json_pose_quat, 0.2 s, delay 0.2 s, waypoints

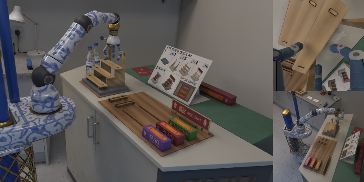R 579 227 198, 0 1 -100, 100 -2 0, 66, tips 0 -47 146, 32 19 146, -33 19 147. Base. Camera -254 -1222 675, 54 75 -39, 82 -56 6
{"arm": {"position": [0.579, 0.227, 0.198], "rotation": [0.003, -0.714, -0.701, -0.003], "gripper": 0.066, "thumb": [0.000, -0.047, 0.146], "index": [0.032, 0.019, 0.146], "middle": [-0.033, 0.019, 0.147]}, "base": [0.000, 0.000, 0.000]}

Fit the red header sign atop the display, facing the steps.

{"arm": {"position": [0.551, 0.208, 0.280], "rotation": [0.071, -0.714, -0.691, -0.088], "gripper": 0.043, "thumb": [0.000, -0.032, 0.146], "index": [0.026, 0.015, 0.146], "middle": [-0.026, 0.015, 0.147]}}
